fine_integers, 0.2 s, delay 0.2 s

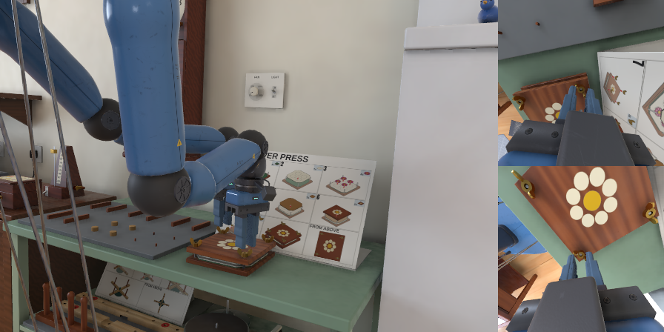R 446 -204 818, 0 0 -100, 93 -36 0, 20. L 574 -60 817, 0 0 -100, 93 -36 0, 20. Base. Camera -360 -642 1105, 87 47 -12, 48 -87 5
44562,-20449,81752,-25843,-17811,4,2000,57376,-6028,81692,25888,17797,37,1966,0,0,0

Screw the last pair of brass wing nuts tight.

44499,-20421,80685,-20982,-23327,21,2000,57410,-6043,80654,21047,23342,35,1966,-8,-23,-3
